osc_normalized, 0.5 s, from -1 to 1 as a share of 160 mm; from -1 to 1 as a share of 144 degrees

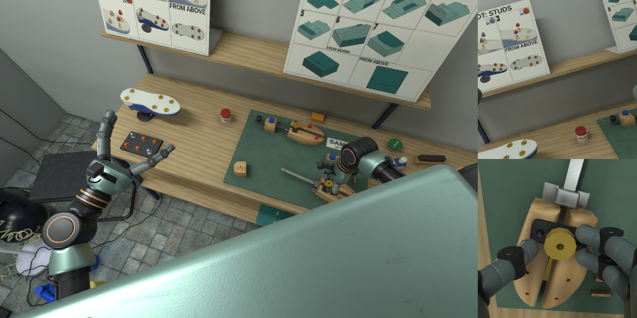R 299 -440 84, 0 0 -100, 87 -49 0, 30, tips 0 -24 145, 12 23 146, -12 24 146. L 467 98 428, 71 -70 10, -65 -70 -31, 126, tips 0 75 145, 12 -74 147, -12 -74 147. Base. Camera 112 -22 863, 44 -15 -88, -33 -95 0

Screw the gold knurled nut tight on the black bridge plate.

[0.005, -0.015, -0.002, 0.001, 0.000, 0.424, 0.50, 0.000, 0.000, 0.000, 0.000, 0.000, 0.000, 0.000, 0.000, 0.000, 0.000, 0.000, 0.000, 0.000, 0.000, 0.000, -1.00, 0.000, 0.000, 0.000, 0.000, 0.000, 0.000, 0.000, 0.000, 0.000, 0.000, 0.000, 0.000]
